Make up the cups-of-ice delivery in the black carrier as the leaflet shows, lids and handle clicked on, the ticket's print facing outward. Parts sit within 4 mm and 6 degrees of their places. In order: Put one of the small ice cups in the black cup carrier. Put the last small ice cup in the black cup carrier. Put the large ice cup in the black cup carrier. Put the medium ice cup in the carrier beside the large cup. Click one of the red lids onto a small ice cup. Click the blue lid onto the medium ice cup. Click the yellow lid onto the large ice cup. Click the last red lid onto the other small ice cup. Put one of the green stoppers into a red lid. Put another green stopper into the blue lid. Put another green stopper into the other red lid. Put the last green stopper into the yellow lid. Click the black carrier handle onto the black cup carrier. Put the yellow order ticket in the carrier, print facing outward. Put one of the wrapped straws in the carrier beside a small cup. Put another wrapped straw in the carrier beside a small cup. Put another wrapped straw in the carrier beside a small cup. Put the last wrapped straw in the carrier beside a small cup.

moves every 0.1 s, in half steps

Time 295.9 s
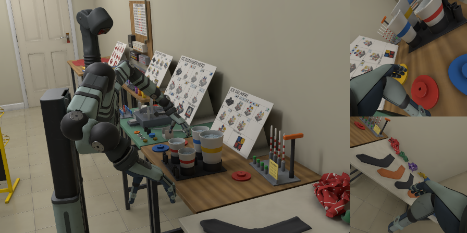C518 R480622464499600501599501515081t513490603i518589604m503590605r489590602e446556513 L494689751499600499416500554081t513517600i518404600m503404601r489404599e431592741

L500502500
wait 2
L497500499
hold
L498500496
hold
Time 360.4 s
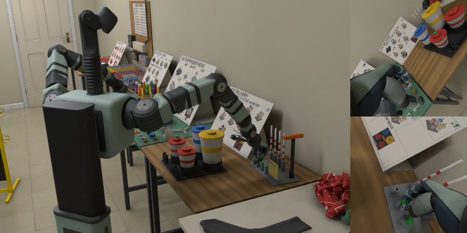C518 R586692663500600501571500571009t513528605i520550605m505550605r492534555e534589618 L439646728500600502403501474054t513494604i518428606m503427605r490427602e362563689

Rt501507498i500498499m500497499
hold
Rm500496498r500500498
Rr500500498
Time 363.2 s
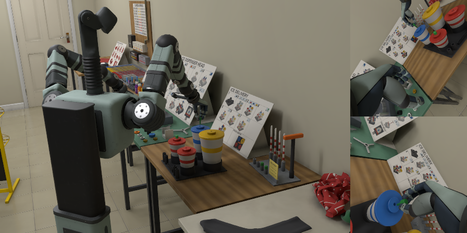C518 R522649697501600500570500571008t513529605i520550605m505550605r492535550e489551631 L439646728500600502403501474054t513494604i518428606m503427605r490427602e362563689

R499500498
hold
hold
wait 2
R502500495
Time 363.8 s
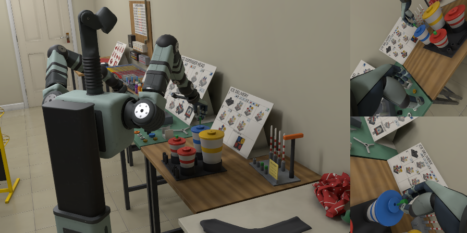C518 R522650697501600500570500571008t513529605i520550605m505550605r492535550e489551631 L439646728500600502403501474054t513494604i518428606m503427605r490427602e362563689

hold
hold
hold
R500500500502500499500
R501502502
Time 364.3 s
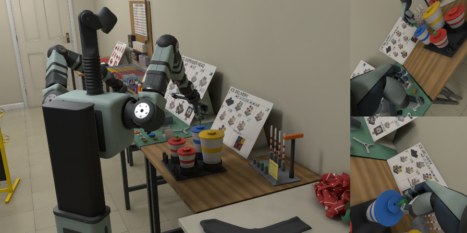C518 R522650698501600500570499571008t513529605i520550605m505550605r492535550e489551631 L439646728500600502403501474054t513494604i518428606m503427605r490427602e362563689

R501504502
R500504500
hold
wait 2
R499500498
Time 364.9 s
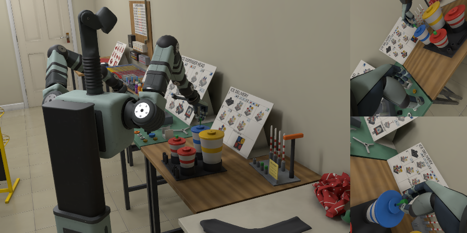C518 R522651698501600500570499571008t513529605i520550605m505550605r492535550e489552632 L439646728500600502403501474054t513494604i518428606m503427605r490427602e362563689

R497502499
R497504499
R499506498
R501508497
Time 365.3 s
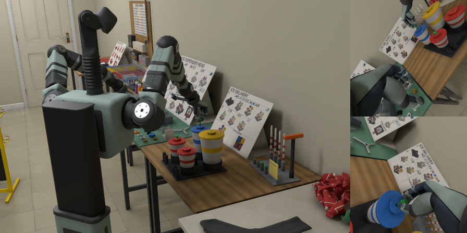C518 R522652698501600500570499571008t513529605i520550605m505550605r492535550e489553633 L439646728500600502403501474054t513494604i518428606m503427605r490427602e362563689

R501508497
R499512498
R499518498
R499520498
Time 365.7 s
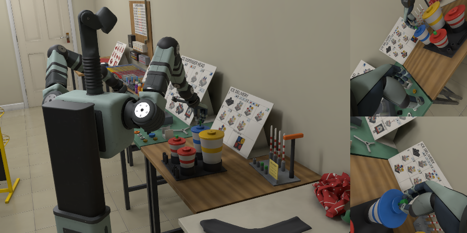C518 R522655698501600500570499571008t513529605i520550605m505550605r492535550e490554634 L439646728500600502403501474054t513494604i518428606m503427605r490427602e362563689

R501516497
R500510496
hold
hold
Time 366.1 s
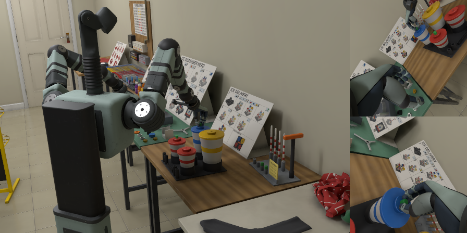C518 R522657698501600500570499571008t513529605i520550605m505550605r492535550e490556635 L439646728500600502403501474054t513494604i518428606m503427605r490427602e362563689

hold
R499496498t500503499i500499500m500498499
Rt499500500i500499500m500499500
Rt500499500i500501500m500501500
hold
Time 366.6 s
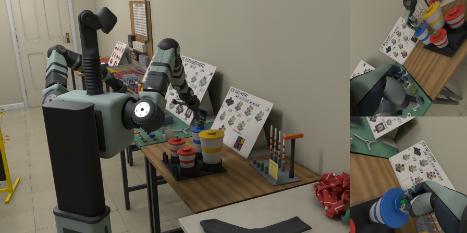C518 R522657698501600500570499571011t513527605i520550605m506550605r492535550e490555635 L439646728500600502403501474054t513494604i518428606m503427605r490427602e362563689

R501498497t500499500i500502500m500502500
R503494496t500499500i500502500
R511474490500502500500t500495500i500505500m500505500
R526458480499506498500t500492500i500508500m500508500r500499503
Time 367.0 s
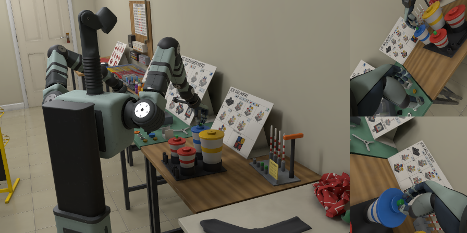C518 R524654697501600500571499571017t513525605i520554605m506554605r492535550e490554634 L439647728500600502403501474054t513494604i518428606m503427605r490427602e362563689

R554470461496512497500r500499504
R582492445495516498500i500504500r500499504
R596504438495518498500r500500503
R598506437494518496500
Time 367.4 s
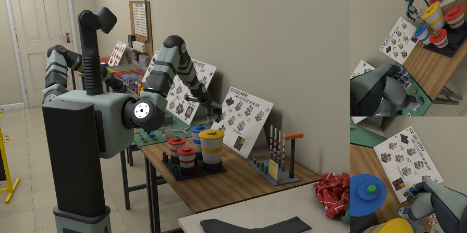C518 R541652686503600496578500562028t513519605i520560605m506560605r492534555e496552629 L439646728500600502403501474054t513494604i518428606m503427605r490427602e362563689

R595508436494516496500
R594508437494518496500
R592516438494518496500
R590526439494518496500
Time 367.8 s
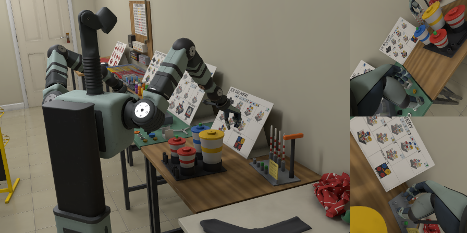C518 R561655673504600491586501551028t513519605i520560605m506560605r492534555e505555625 L439646728500600502403501474054t513494604i518428606m503427605r490427602e362563689

R586542441494520496500
R582554445494520496500
R576566450493520495500
R567574455493520495500
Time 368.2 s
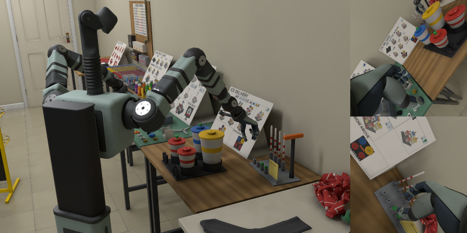C518 R578667662505599485592501538028t513519605i520560605m506560605r492534555e515565627 L439646728500600502403501474054t513494604i518428606m503427605r490427602e362563689

R556582460494520496500
R548582467494518496500
R533566477496512497500
R518544486499508498500
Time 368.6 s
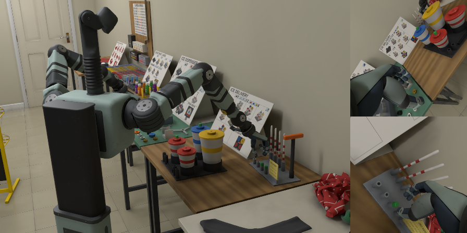C518 R587682656505598481596501528028t513519605i520560605m506560605r492534555e522580632 L439646728500600502403501474054t513494604i518428606m503427605r490427602e362563689

R507522492499504498500
R502508495499502498500
hold
R499500498
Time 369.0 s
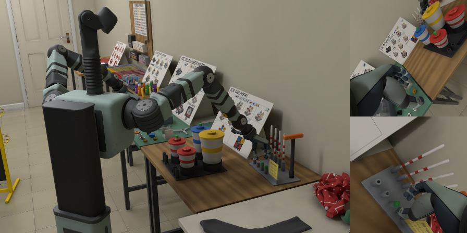C518 R588685655505598480597500526028t513519605i520560605m506560605r492534555e523584632 L439646728500600502403501474054t513494604i518428606m503427605r490427602e362563689

hold
hold
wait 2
R496496500
hold
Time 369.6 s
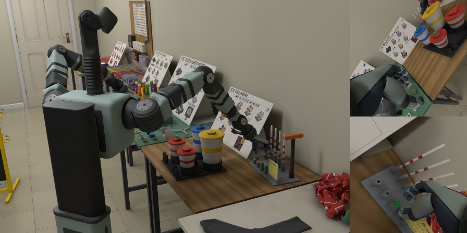C518 R588685655505598480596500526028t513519605i520560605m506560605r492534555e523584633 L439646728500600502403501474054t513494604i518428606m503427605r490427602e362563689

hold
hold
R500508496t500503500i500497500m500497500
R501518493t500505499i499499500m500498499
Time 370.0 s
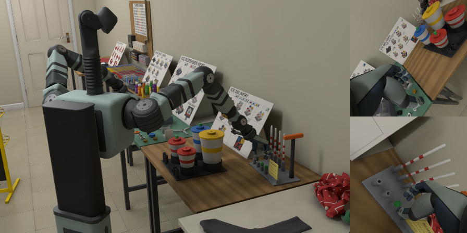C518 R588687655505598480596500526026t513520605i520558605m506558605r492534555e523584633 L439646728500600502403501474054t513494604i518428606m503427605r490427602e362563689

R502526495t500507499i499498500m500497499r500500498
R501526497t500501500i500499500m500499500r500500501
R499518498t500502500i500499500m500499500r500499500
R497508499t500498500r500500501
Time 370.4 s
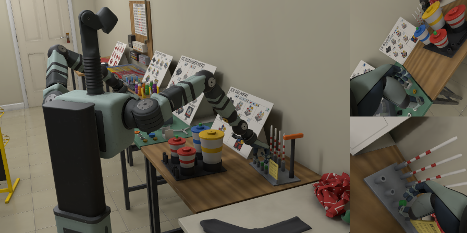C518 R589691655505598480596500526021t513524604i520557605m506557605r492534555e524589633 L439646728500600502403501474054t513494604i518428606m503427605r490427602e362563689

hold
hold
hold
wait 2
R499500498499500498500t500503500i500498500m500498500
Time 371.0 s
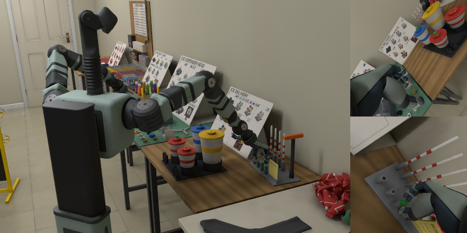C518 R589692654505598480596500526022t513522604i520557605m506556605r492534555e524589633 L439646728500600502403501474054t513494604i518428606m503427605r490427602e362563689

Rt500504500i500496500m500496500
R499500498
Rt500503500i500496500m500496500
Rt500503500i500496500m500496500
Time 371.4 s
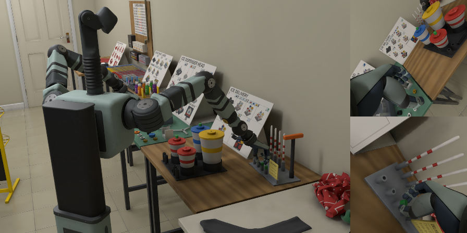C518 R589692654506598480596500526013t513527604i520552605m506552605r492534555e524590634 L439646728500600502403501474054t513494604i518428606m503427605r490427602e362563689

Rt500503500i500496500m500496500
Rt500503500i500496500m500496500
Rt500499500i500496500m500501500
Ri500495500
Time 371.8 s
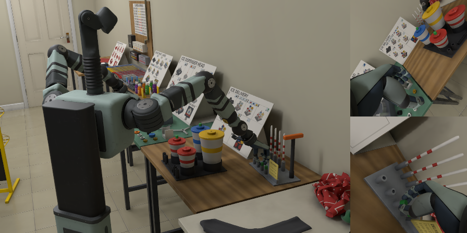C518 R589692654506598480596500526011t513526605i520549606m506550605r492534555e524590634 L439646728500600502403501474054t513494604i518428606m503427605r490427602e362563689

Rt500505499i500499499m500498499
Rt500507498m500496499r500500498
Rm500497499
R498494496t500505499r500500497
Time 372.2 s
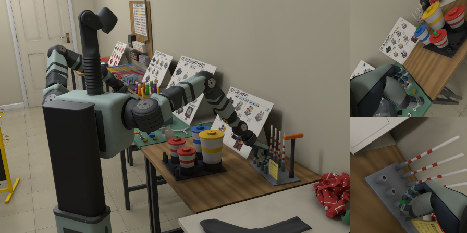C518 R589692654506598480596500526009t513528604i520549605m506550605r492534554e524590634 L439646728500600502403501474054t513494604i518428606m503427605r490427602e362563689

R498472496t500504499i499498500
R497446499r500500498
R487432500500502500500r500501499
R474426497
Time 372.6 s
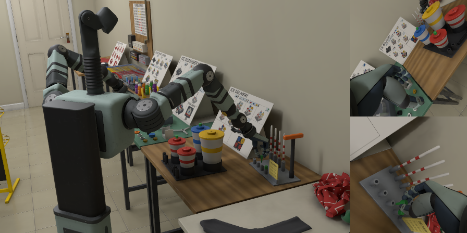C518 R587681654506598480597500526009t513528604i519549605m506550605r492535551e523582632 L439646728500600502403501474054t513494604i518428606m503427605r490427602e362563689

R455416500500502500500
R440408501500504500500
R428408500500506500500m499497499r500500499
R421414500500506500500t501505499
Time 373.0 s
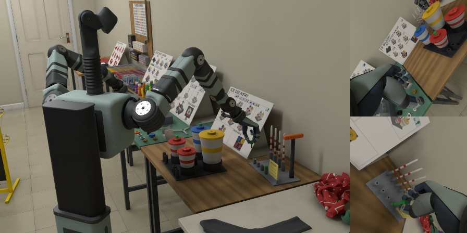C518 R575663655505598480597499522009t513528604i519549605m505550605r492535551e513564629 L439646728500600502403501474054t513494604i518428606m503427605r490427602e362563689

R411426502498506501500i500498499
R404436501498506501500m500497499r500500499
R398448502
R394456502500504500500
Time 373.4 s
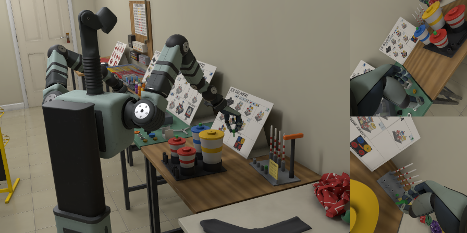C518 R554650655505598480598499519009t514528604i520549605m505550605r492535550e499551625 L439646728500600502403501474054t513494604i518428606m503427605r490427602e362563689

R393460501500506500500
R391462501500506500500
R389474502501506502500
R388490501499506503500
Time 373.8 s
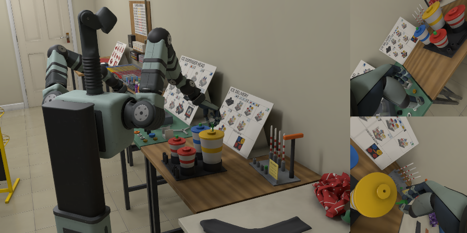C518 R531643656504598480599499515009t514528604i520549605m505550605r492535550e482544623 L439646728500600502403501474054t513494604i518428606m503427605r490427602e362563689

R391514501499506503500
R396536503500506500500t499505498e460514527
R409556501500506500500e490528543
R424566500501504502500e500536554
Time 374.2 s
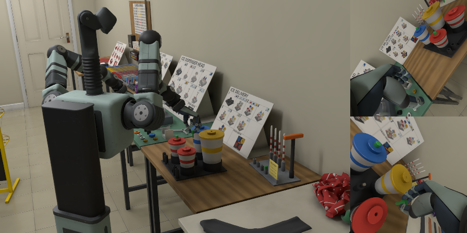C518 R510652656503598479599499510009t513528604i520549605m505550605r492535550e474546627 L439646728500600502403501474054t513494604i518428606m503427605r490427602e362563689

R446558500501504502500e507536548
R466540499e515530535
R483522497
R494510496501500502500
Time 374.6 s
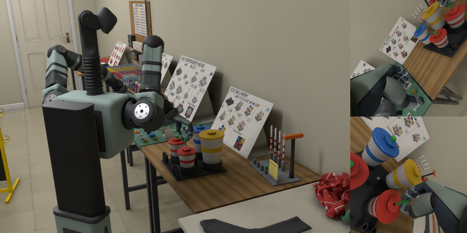C518 R503660657503598479600499509009t513528604i520549605m505550605r492535550e475552635 L439646728500600502403501475054t513494604i518428606m503427605r490427602e362563689

R498502496
hold
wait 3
R501500497
R503500496
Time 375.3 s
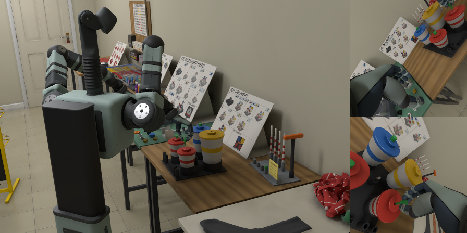C518 R503660657502598479600500509009t513528604i520549605m505550605r492535550e475552635 L439646728500600502403501474054t513494604i518428606m503427605r490427602e362563689

hold
R503500496
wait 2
R504500494
R507502492
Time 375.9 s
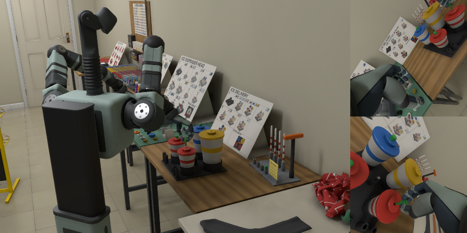C518 R504660656502598479600500509009t513528604i520549605m505550605r492535550e476552635 L439646728500600502403501474054t513494604i518428606m503427605r490427602e362563689

R505504493
hold
hold
R499500498499500498500
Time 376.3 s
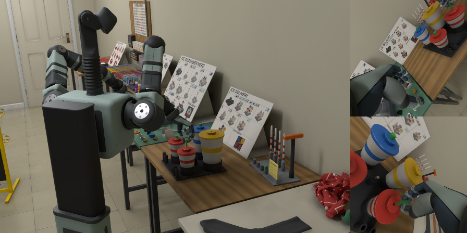C518 R505661656502598479600500509009t513528604i520549605m505550605r492535550e476552635 L439646728500600502403501474054t513494604i518428606m503427605r490427602e362563689

hold
R501500497500500500500
hold
R501500497
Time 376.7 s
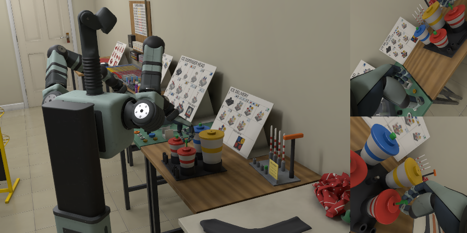C518 R505661656503598479600499509009t513528604i520549605m505550605r492535550e476552636 L439646728500600502403501474054t513494604i518428606m503427605r490427602e362563689

R498502496
R498504496
R499506498
R501508497
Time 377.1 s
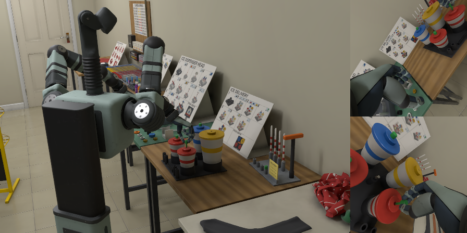C518 R504662656503598479600499509009t513528604i520549605m505550605r492535550e476553636 L439646728500600502403501474054t513494604i518428606m503427605r490427602e362563689

R501510497
R501514497
R499516498
R499518498
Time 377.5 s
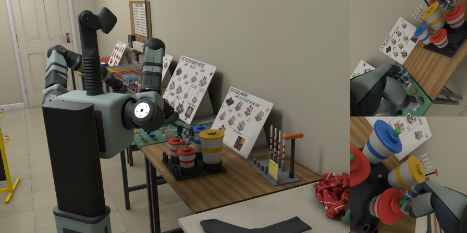C518 R504665656503598479600499509009t513528604i520549605m505550605r492535550e476555638 L439646728500600502403501474054t513494604i518428606m503427605r490427602e362563689

R499516498
R501510497
hold
hold
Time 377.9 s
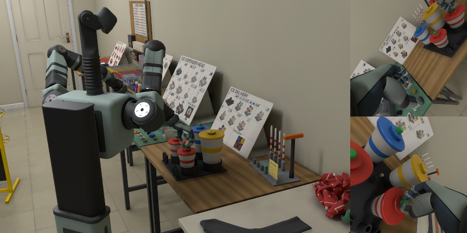C518 R504667656503598479600499509009t513528604i520549605m505550605r492535550e476557640 L439646728500600502403501474054t513494604i518428606m503427605r490427602e362563689

hold
Rt500502500i500499500m500498499
R501496497t500501500i500499500m500499500
Rt500499500i500501500m500501500
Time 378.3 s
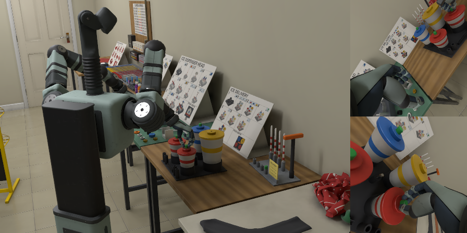C518 R504667656503598479600499509010t513527604i520549605m505550605r492535550e476557640 L439646728500600502403501474054t513494604i518428606m503427605r490427602e362563689

hold
Rt500499500i500502500m500502500
R501494497t500499500i500502500m500502500
R507472496t500495500i500506500m500505500
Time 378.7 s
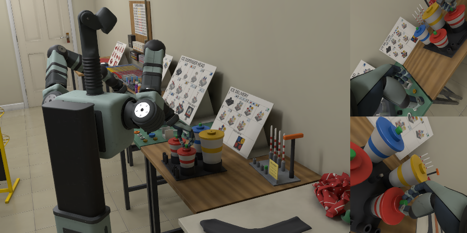C518 R504666656503598479600499509013t513526604i520551605m505552605r492535550e476556640 L439646728500600502403501474054t513494604i518428606m503427605r490427602e362563689

R518446495500498500500t500493500i500508500m500508500r500499503
R538424492i500507500r500499504
R557416489500496500500i500505500m500504500r500499504
R571420486500494500500r500500503
